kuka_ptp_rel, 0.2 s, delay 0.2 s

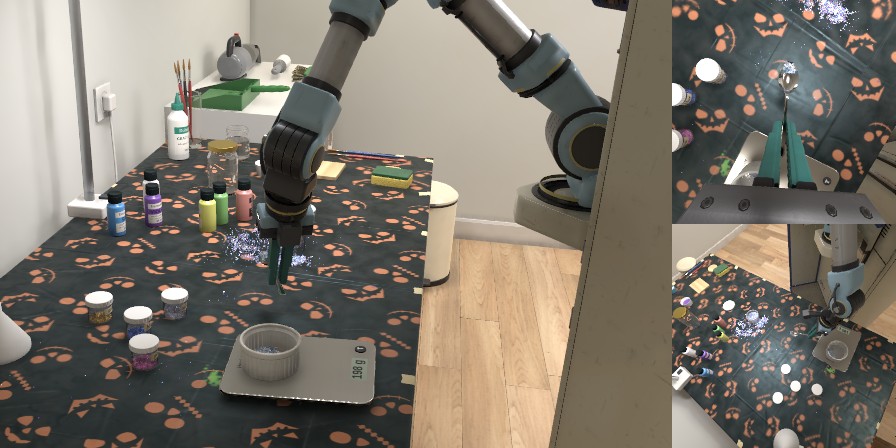R joints 43 42 31 114 -58 46 -41, 593 -358 101, -9 -29 -95, -94 33 -1, 7. Torso joints 661. Camera 1222 587 663, -57 -73 -38, -80 60 5

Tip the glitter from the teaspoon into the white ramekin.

PTP_REL {A1 -4.55, A2 1.47, A3 0.87, A4 -2.49, A5 1.40, A6 2.04, A7 1.97}
GRIP(0.0)
